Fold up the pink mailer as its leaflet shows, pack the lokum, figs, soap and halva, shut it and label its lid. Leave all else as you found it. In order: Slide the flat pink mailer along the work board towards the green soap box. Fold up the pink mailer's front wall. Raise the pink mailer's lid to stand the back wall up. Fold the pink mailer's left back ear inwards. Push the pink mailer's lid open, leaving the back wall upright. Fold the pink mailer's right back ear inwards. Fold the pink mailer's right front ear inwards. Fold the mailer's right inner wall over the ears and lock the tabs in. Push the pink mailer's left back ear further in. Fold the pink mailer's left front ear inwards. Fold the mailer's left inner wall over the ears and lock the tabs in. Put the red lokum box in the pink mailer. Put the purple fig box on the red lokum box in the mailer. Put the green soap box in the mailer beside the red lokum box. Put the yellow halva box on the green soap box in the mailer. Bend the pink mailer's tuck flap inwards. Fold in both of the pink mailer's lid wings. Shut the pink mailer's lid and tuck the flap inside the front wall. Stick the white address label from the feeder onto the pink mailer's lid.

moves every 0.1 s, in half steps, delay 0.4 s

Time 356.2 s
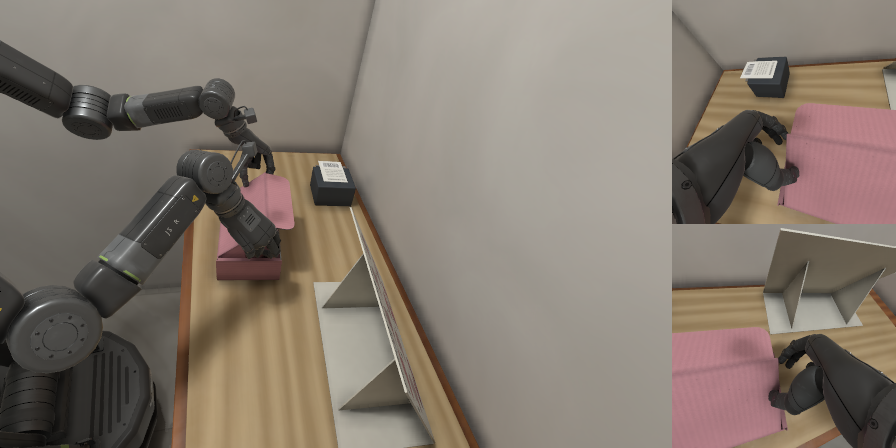C541 R484644391493592539590523462044t516518624i524577625m506577625r490540566l479540560e429621316 L474644446507592461429477434044t515482624i524423625m506423625r490459566l479461560e377616448

R497498499t499500500 L460452501534532454500t501517499i500486500m500482500
L464458492541534449500t500512499i500490500m500487500
L470472470543530449500t500507499
Rt500499500 L472490440543526449500i500496499
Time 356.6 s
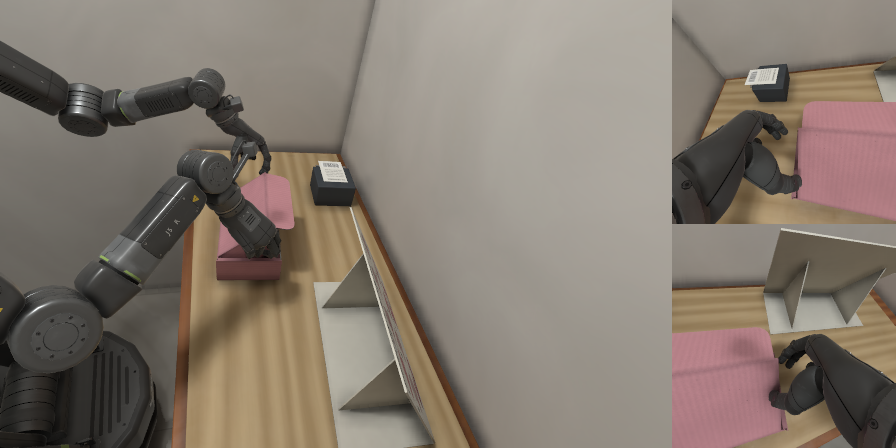C541 R484644391493592539590523462044t515518624i524577625m506577625r490540566l479540560e429621316 L468637450513593466419490442078t515500625i524407626m507407626r490459566l479461560e368619454

L478510405540518456500
L482528378536510462500
L488538363532504467500
L491544362529504469500
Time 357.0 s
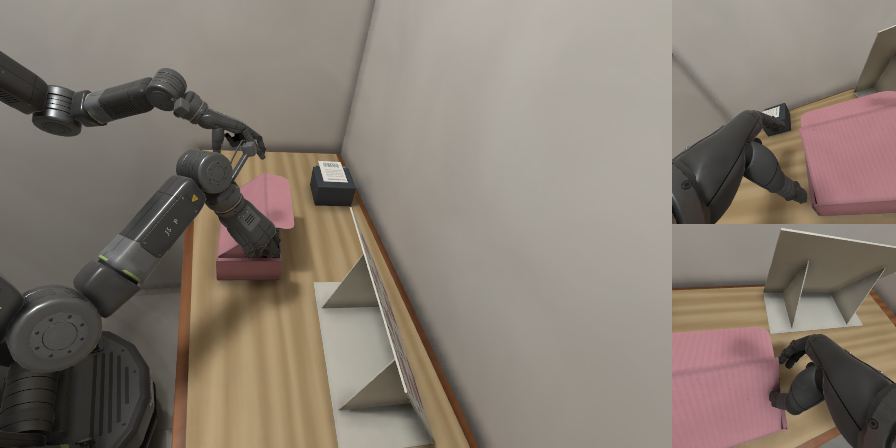C541 R484644391493592539590523462044t515518624i524577625m506577625r490540566l479540560e429621316 L462631445542590488414535464096t515512623i524397625m507394626r490459566l479461560e350627456

L491538378526504472500e462540384
L491530403521502480500e474522426
L494516442513502486500e488508465
L498508476e496502488
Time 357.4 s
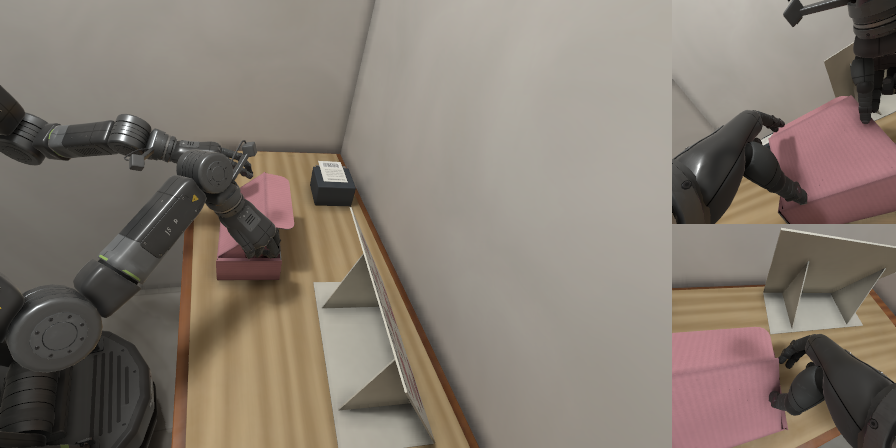C541 R484644391493592539590523462045t515517624i524577625m506577625r490540566l479540560e429621316 L460638420563578506424562480096t515512623i524394624m507394626r490459566l479461560e339639434

L505508497e505498504
L514516504e511498508
L521524505e514498501
L524530503e516500491
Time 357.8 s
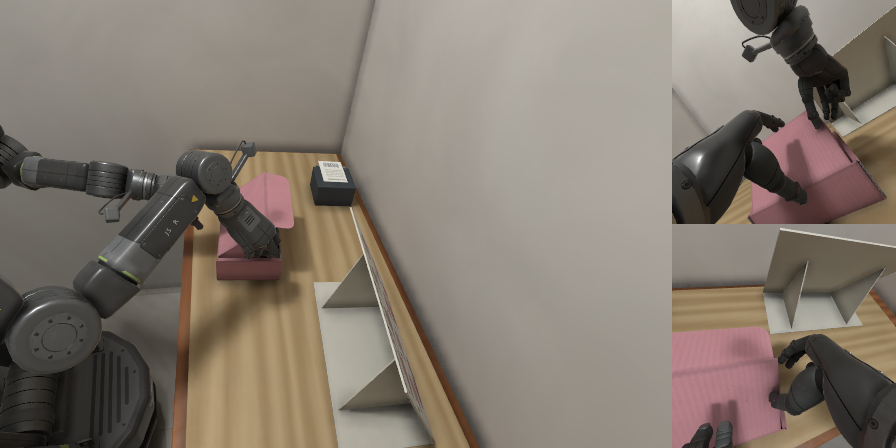C541 R484644391493592539590523462045t515517624i524577625m506577625r490540566l479540560e429621316 L459642406571570512431572488096t515512623i524394624m507394626r490459566l479461560e335642424

L522528504e516500487
L521526505e514500488
L514516504e510500493
L505508502e504500495
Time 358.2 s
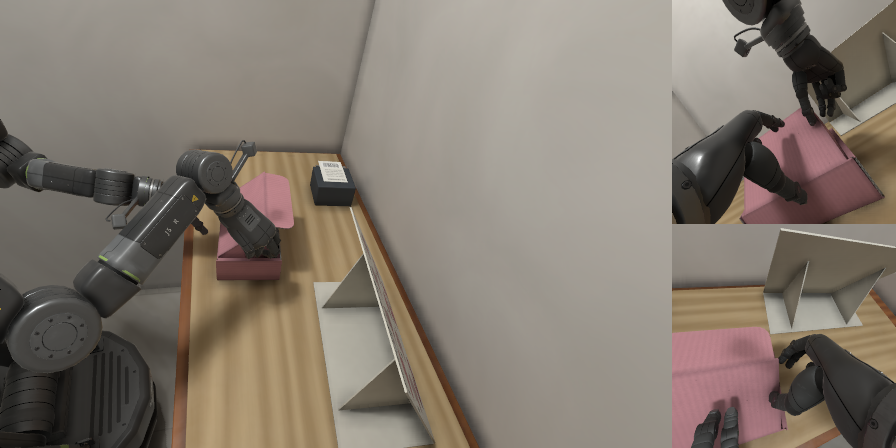C541 R484644391493592539590523462045t515517624i524577625m506577625r490540566l479540560e429621316 L463647407571570512431572488096t515512623i524394624m507394626r490459566l479461560e338642424

Le502500499
hold
hold
R489484483502494499500t500497500i499504500m500503500
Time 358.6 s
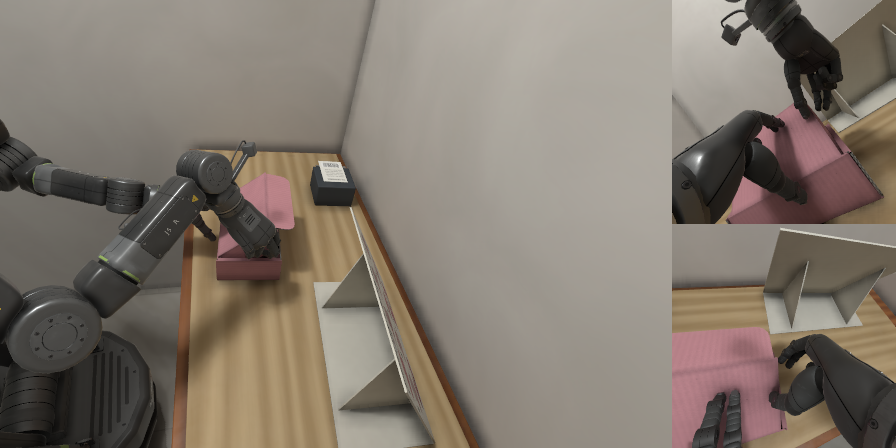C541 R484644391493592539590523462045t515517624i524577625m506577625r490540566l479540560e429621316 L466651408571570512431572488096t515512623i524394624m507394626r490459566l479461560e340642422

R480468467503486496500t500491500i499509500m500509500 Lm499500500
R488454465500468487500t500486500i500514500m500514500
R504446473496450475500t500482500i500517500m500517500
R516446483491440466500t501484500i500518500m500518500
R519452490490440465500t500484498m500516500
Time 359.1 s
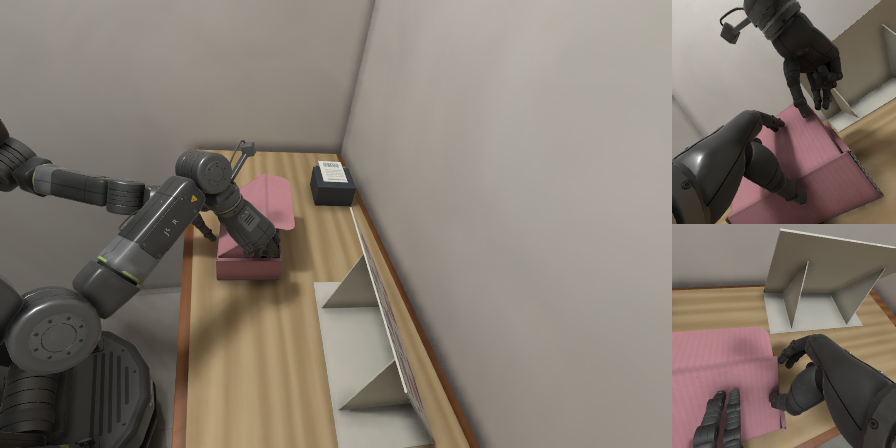C541 R482641388492592540592522466051t515514624i524580626m506580625r490540566l479540560e428622312 L466651408571570512431572488096t515512623i524394624m507393625r490459566l479461560e340642422

R522460499488440465500i500507499
R523470508485440467500t500494499i500503499e527464461
R525482521481440465500 Lm500501499
R528492530478442464500
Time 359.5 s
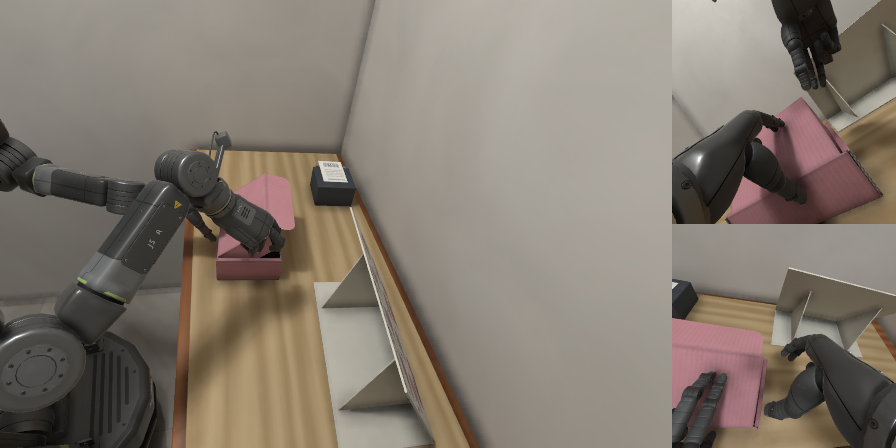C541 R484632383497594533600504498090t515495624i524601626m506599625r490540566l479540560e432618300 L466651408571570512431572488096t515512623i524394624m506393625r490459566l479461560e340642422

R529504541477444465500 Lm501501500
R530512547474446464500
R527518551474446464500 Lm501500501
R527522551474448464500
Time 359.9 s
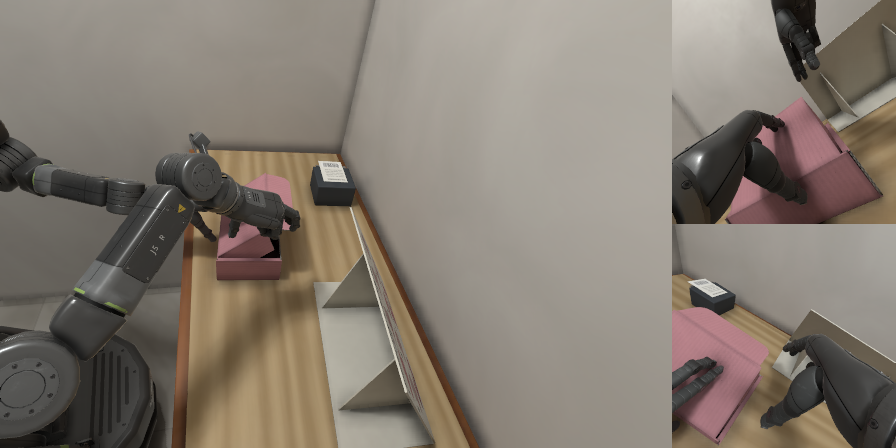C541 R489627385509597522589483541096t515487623i524605625m506606625r490540566l479540560e437611295 L466651408571570512431572488096t515512623i524394624m506394625r490459566l479461560e340642422

R524536544477454469500
R521552534482464475500
R512554518491480487500 Lm500499500
R504548507
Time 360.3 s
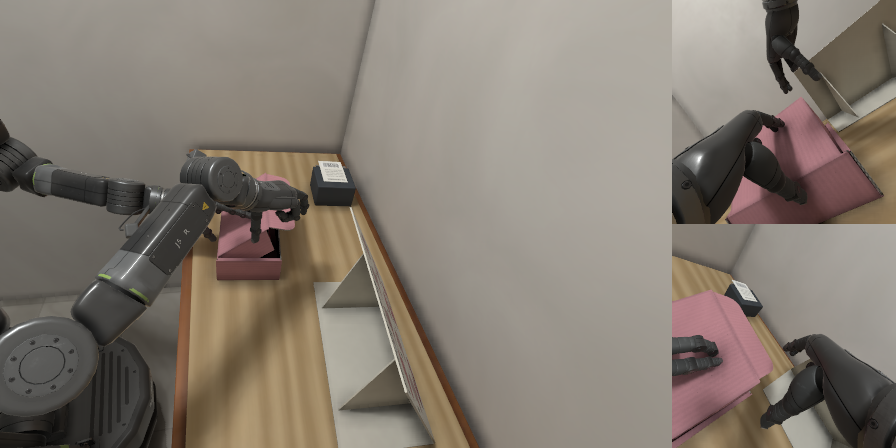C541 R496630394526596510561475575096t515487623i524605624m506606625r490540566l479540560e442605300 L466651408571570512431572488096t515512623i524394624m506394625r490459566l479461560e340642422

R494538501499500503500
R486532499499500510500
R480530497497500520500
R476530497495500525500
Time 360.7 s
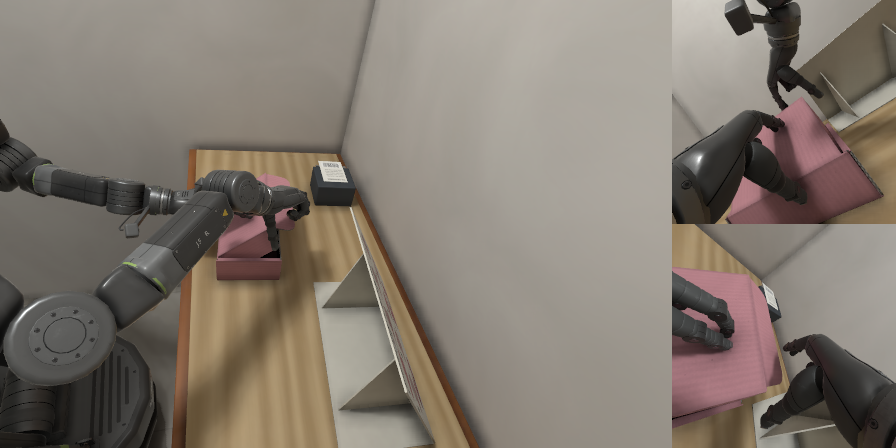C541 R501640400538592507539477589096t515488623i524605624m506606625r490540566l479540560e442606304 L466651408571570512431572488096t515512623i524394624m507394625r490459566l479461560e340642422

R470524496495500528500
R468520495495500528500
R468514495495500528500i502499500
R470508496495500525500
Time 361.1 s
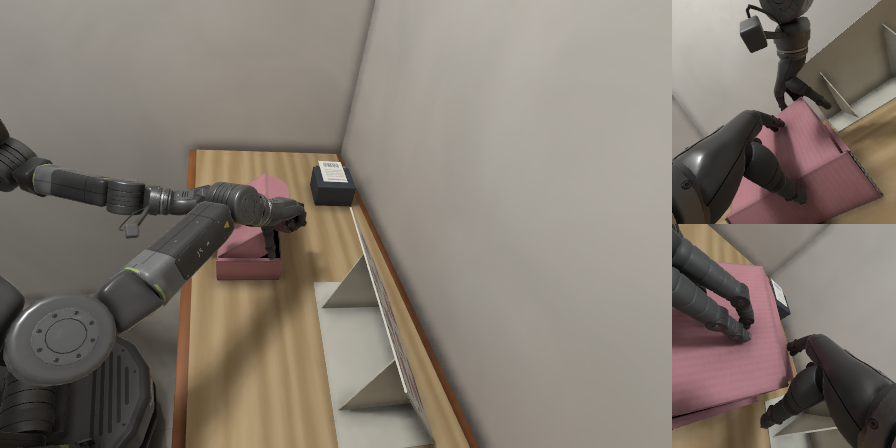C541 R497648399527596505542484589096t515488623i523606624m506606625r490540566l479540560e442607305 L466651408571570512431572488096t515512623i524394624m506394625r490459566l479461560e340642422

R478506498497498520500 L504500503498498508500
R488508499498498513500i502499500 L509502504497498515500
R495510498498498508500i503500500 L514506504496500522500m499500500
R496508500498500505500 L514510504495500525500
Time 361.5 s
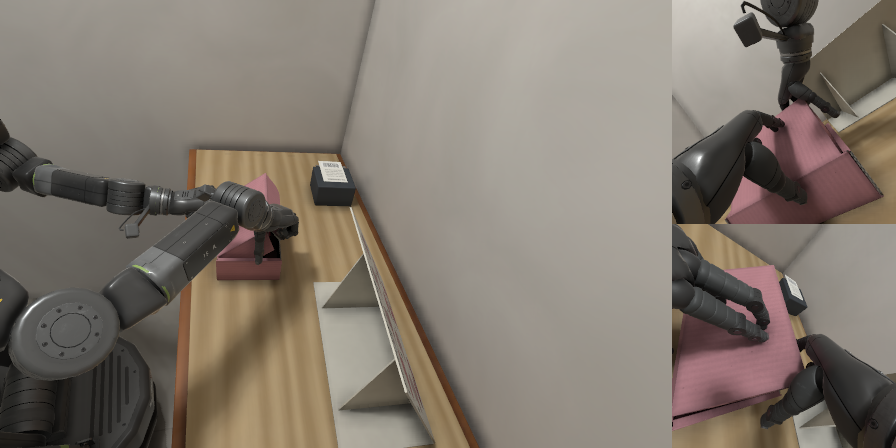C541 R492652398510600502545494589096t515487623i522607624m506606625r490540566l479540560e442606306 L466651408571570512431572488096t515512623i524394624m506394625r490459566l479461560e340642422

R494502501i503501500 L514512504495500528500
L514516506494500531500m499498502
L513520507494500531500m500496502
Ri504497501 L513522507495500528500
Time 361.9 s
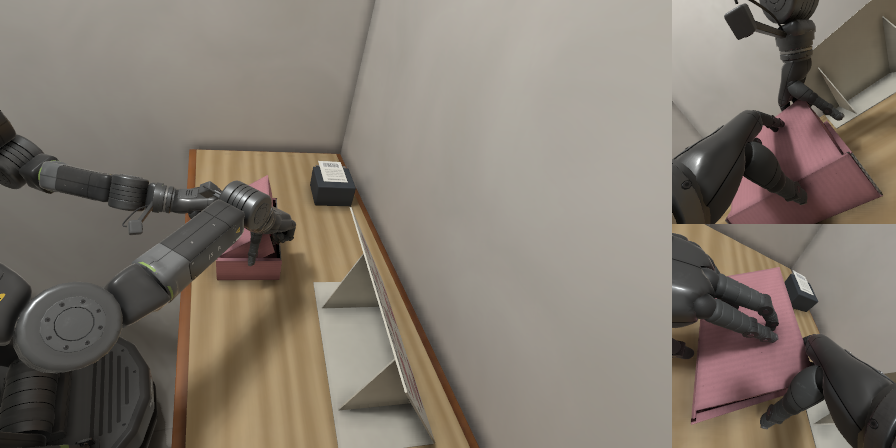C541 R490654398500600500545500589096t515487623i523605625m506606625r490540566l479540560e442606308 L468651408564576511425565487096t515512623i524394624m507395624r490459566l479461560e345640426

L507522505496500522500m500494502
Ri505494502 L505518504m500493502
Ri506493503 Lm500492502
Lm500492501
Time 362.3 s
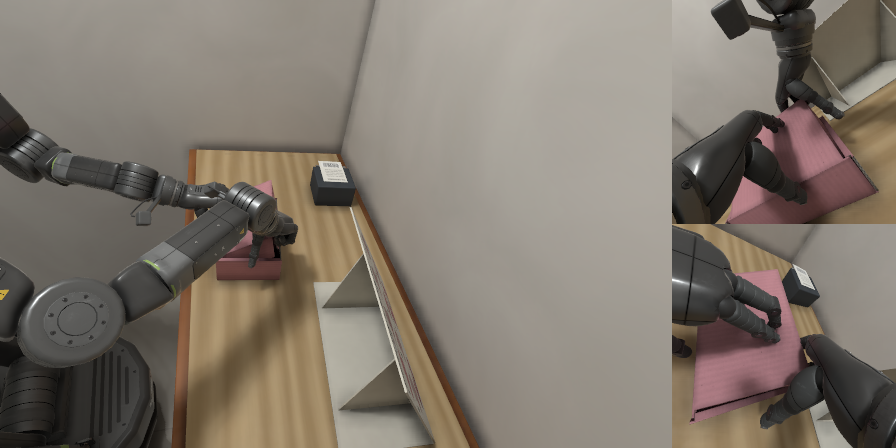C541 R491655397498600498547503588096t515487623i522610623m506606625r490540566l479540560e442606309 L469652408551586509416552485096t515512623i524394624m506397624r490459566l479461560e352638430

Ri506491503 Lm501491501
Ri507490504 Lm501490500
Ri507490503 Lm501489500
Ri507490503 Lm501489500
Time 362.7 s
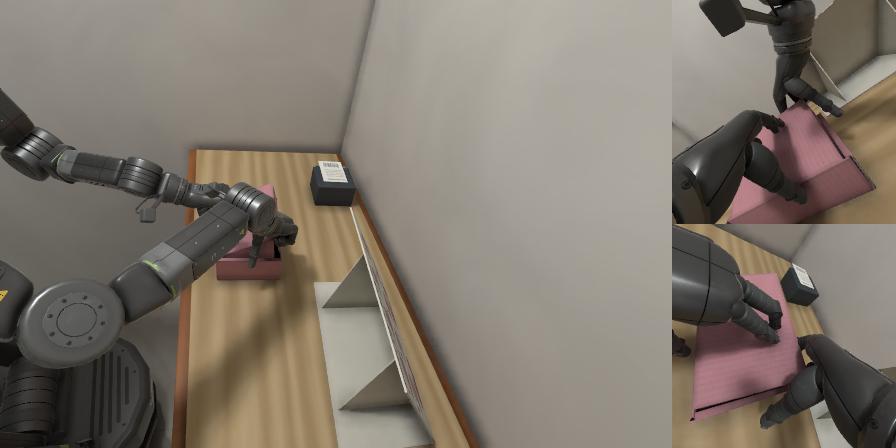C541 R491655397498600499548502588096t515487623i522610622m506606625r490540566l479540560e442606309 L469652408549587509415550485096t515512623i524394624m506397626r490459566l479461560e353638430

Lm501488500
Ri507490503
Ri507489504 L506520506499500510500m501490499
R488494507501492506500 L503516505499502503500
R490490507500492516500i507489503 L498510505500502496500m500500501
R498486505498494522500i505492502 L497502506501502488500m500504501
